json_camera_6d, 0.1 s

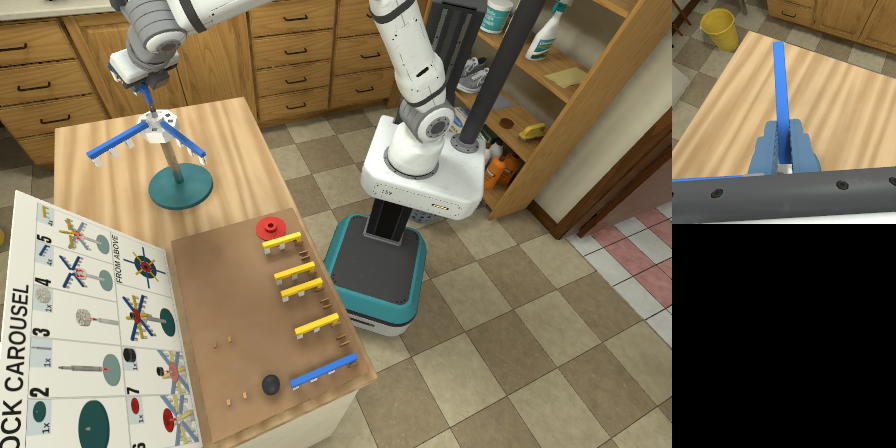R -410 -292 737, -58 10 81, 61 -60 52, 11. Base. Camera 1605, 9 -60 -80
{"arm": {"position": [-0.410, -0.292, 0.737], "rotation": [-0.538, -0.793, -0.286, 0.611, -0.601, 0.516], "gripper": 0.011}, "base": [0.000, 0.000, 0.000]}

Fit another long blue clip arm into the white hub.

{"arm": {"position": [-0.424, -0.277, 0.753], "rotation": [-0.535, -0.793, -0.292, 0.608, -0.601, 0.518], "gripper": 0.000}, "base": [0.000, 0.000, 0.000]}
